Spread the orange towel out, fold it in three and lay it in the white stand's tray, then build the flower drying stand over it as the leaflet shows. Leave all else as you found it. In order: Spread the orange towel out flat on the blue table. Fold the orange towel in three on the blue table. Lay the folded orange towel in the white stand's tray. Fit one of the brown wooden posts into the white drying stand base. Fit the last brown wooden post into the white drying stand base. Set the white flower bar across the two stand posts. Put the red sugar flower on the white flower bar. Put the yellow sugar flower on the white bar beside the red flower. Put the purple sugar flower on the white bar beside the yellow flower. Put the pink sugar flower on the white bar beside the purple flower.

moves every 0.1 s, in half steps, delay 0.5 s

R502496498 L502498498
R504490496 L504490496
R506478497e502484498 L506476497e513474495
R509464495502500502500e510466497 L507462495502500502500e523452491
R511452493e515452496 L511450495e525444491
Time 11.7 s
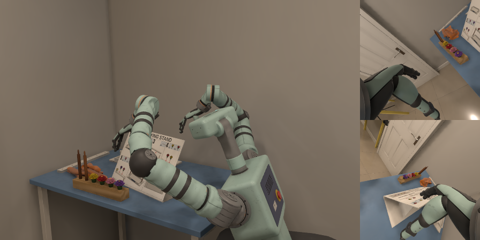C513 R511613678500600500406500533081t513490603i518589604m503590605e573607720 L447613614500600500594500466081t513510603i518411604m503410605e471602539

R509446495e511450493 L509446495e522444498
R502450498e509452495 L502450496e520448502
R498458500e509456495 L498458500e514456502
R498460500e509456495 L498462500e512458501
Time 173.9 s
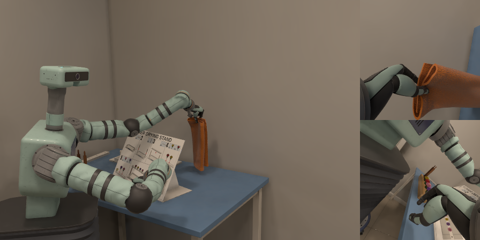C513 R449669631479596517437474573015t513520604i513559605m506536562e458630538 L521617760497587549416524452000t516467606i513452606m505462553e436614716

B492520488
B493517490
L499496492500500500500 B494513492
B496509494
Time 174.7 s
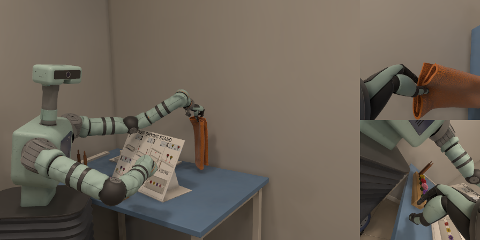C513 R438669644481596519444473579015t513520604i513559605m506536562e439630550 L523617766502587549411524461000t516467606i513452607m505462553e434614729

L494494497
hold
hold
hold
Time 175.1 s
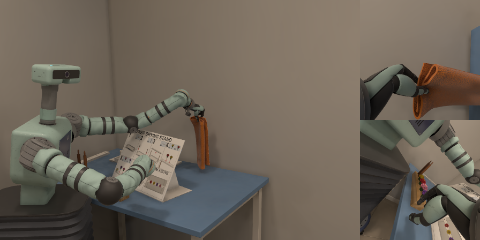C513 R437669646481596519445474579015t513520604i513559605m506536562e438630551 L523617766503587548411524461000t516467606i513452607m505462553e434614730

hold
hold
hold
hold
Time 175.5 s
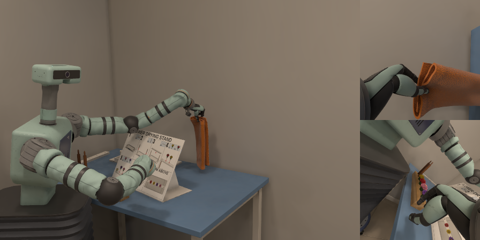C513 R437669645481596519445473579015t513520604i513559605m506536562e438630551 L523617766503587549411524461000t516467606i513452607m505462553e434614730

hold
hold
hold
hold
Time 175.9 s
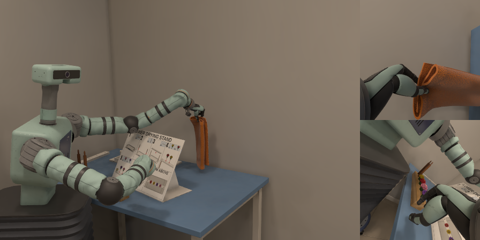C513 R437669645481596519445473579015t513520604i513559605m506536562e438630551 L523617766503587549411524461000t516467606i513452607m505462553e434614730

L489484505500506500500
L480470514500512500500
L469452527498518500500
L461434540498526500500
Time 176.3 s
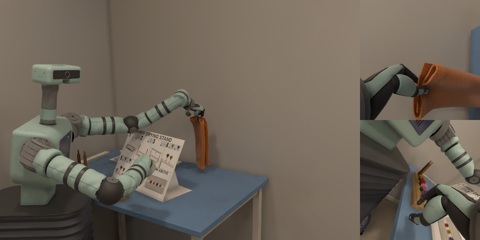C513 R437669645481596519445473579015t513520604i513559605m506536562e438630551 L523617766503587549411524461000t516467606i513452607m505462553e434614730

L457424545496530500500
L452420547496532500500
L453420545498534500500
L453424545498534500500
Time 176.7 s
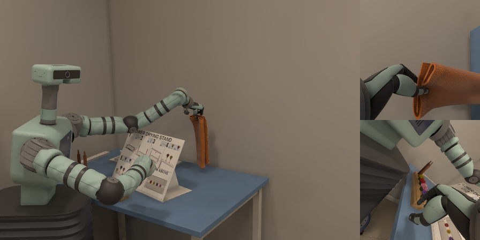C513 R437669645481596519445473579015t513520604i513559605m506536562e438630551 L521613768505587548409524467000t516467606i513452607m505462553e431614735

L449440543498532500500
L445464538498532500500
L438502531498532502500
L433536525498532502500
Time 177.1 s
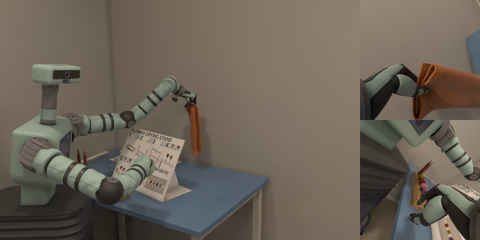C513 R437669646481596519445473579015t513520604i513559605m506536562e438630551 L512597779516589544403523489000t516466606i513452607m505462553e426606743

L429554522498532502500
L427560520498532502500t498478491
L428562518498532504500
L428564518498532504500
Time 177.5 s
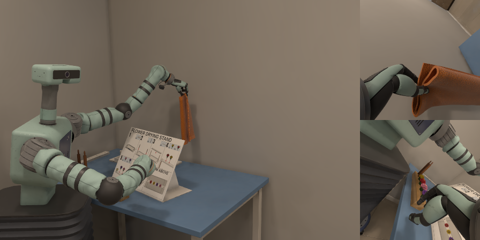C513 R437669645481596519445473579015t513520604i513559605m506536562e438630551 L501587788527589537404523513000t517466606i513452607m505462553e420602749

L432562518498530504500
L436556517498528504500
L451542511498522504500
L469526507498514502500
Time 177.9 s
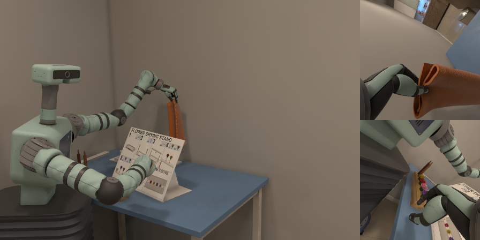C513 R437669646481596519445473579015t513520604i513559605m506536562e438630551 L486600794534590528410523536000t517466606i513451607m505462553e409615757

L484512500
hold
L498498496500500502500
hold
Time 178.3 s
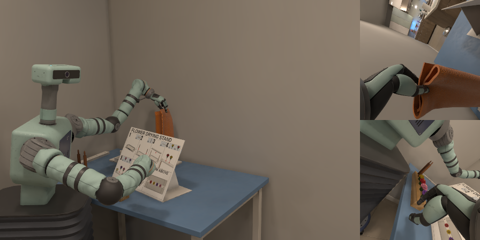C513 R437669646481596519445473579015t513520604i513559605m506536562e438630551 L472613798538590519420522555000t518466606i513451607m505462553e401622761

L496496498
hold
hold
hold
